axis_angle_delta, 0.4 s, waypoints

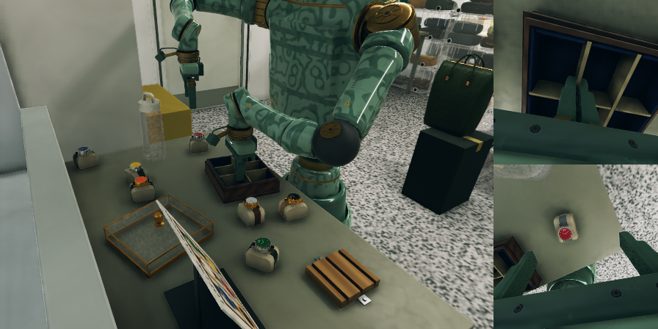R 367 -242 176, -1 0 -100, -28 -96 1, 110. L 355 58 40, -1 0 -100, -17 -99 0, 3. Base. Camera 782 761 539, -47 -73 -49, -85 52 3

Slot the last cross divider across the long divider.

right position: -0.1 0.1 0.1
left position: 0.0 0.0 -0.8; rotation: -0.59 -0.80 -0.11 0.3; gripper: 0.0
base: 0.0 0.0 0.0
